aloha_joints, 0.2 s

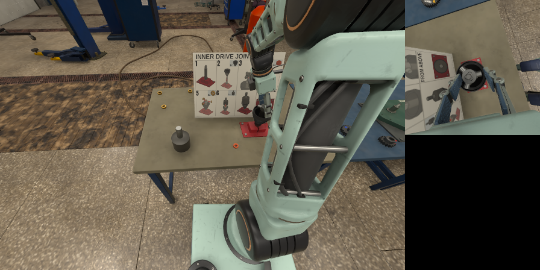R joints -10 15 -16 107 -22 56 -88, 474 -139 159, 2 -38 -93, -100 -6 0, 63. Torso joints 260. Base. Head 0 53. Camera -5 135 589, 61 0 -79, 0 -100 0
[-0.166, 0.263, -0.281, 1.876, -0.377, 0.980, -1.529, 0.46, 0.260, 0.000, 0.000, 0.000, 0.000, 0.918]

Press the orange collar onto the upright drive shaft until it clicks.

[-0.166, 0.263, -0.281, 1.876, -0.377, 0.979, -1.529, 0.46, 0.260, 0.000, 0.000, 0.000, 0.000, 0.918]
